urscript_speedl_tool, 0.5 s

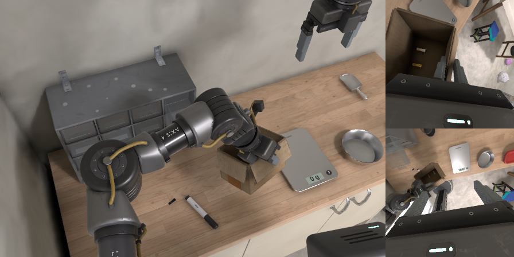R 299 545 619, 0 100 0, 92 0 39, 110. L 216 810 496, 57 82 8, 65 -39 -65, 19. Camera 1083, 2 81 59, 100 -2 0

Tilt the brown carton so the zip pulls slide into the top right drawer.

speedl(in_tool([0.000, 0.000, 0.000, 0.00, 0.00, 0.00]), a=5) # right
rq_move(0) # right
speedl(in_tool([0.088, -0.007, -0.095, -0.07, 0.04, -0.73]), a=5) # left
rq_move(255) # left
